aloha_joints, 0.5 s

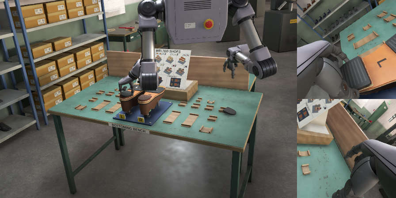R joints -38 15 135 10 -50 0, 307 -290 220, 16 -1 -99, 97 18 16, 55, tips 15 -1 124, 25 94 125, 5 43 74, -11 40 66, -27 38 59. L joints -31 4 116 -37 -71 79, 264 390 160, 6 7 -100, -38 -92 -8, 44, tips 15 -6 124, 24 -86 126, 5 -44 74, -11 -40 66, -27 -37 59. Torso joints 662. Base. Camera -1419 278 837, 92 -2 -40, -5 -100 -7
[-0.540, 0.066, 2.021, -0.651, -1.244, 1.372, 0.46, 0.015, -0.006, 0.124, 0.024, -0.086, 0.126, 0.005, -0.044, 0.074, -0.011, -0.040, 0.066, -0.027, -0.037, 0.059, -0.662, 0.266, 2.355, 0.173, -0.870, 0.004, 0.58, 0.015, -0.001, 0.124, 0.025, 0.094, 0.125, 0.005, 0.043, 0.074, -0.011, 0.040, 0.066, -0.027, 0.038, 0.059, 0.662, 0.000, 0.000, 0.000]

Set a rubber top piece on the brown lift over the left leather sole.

[-0.541, 0.067, 2.035, -0.648, -1.255, 1.364, 0.30, 0.016, -0.013, 0.124, 0.024, -0.080, 0.126, 0.005, -0.044, 0.070, -0.011, -0.040, 0.062, -0.027, -0.037, 0.056, -0.662, 0.266, 2.355, 0.173, -0.870, 0.003, 0.58, 0.015, -0.002, 0.124, 0.025, 0.095, 0.125, 0.005, 0.043, 0.074, -0.011, 0.040, 0.066, -0.027, 0.037, 0.059, 0.663, 0.000, 0.000, 0.000]
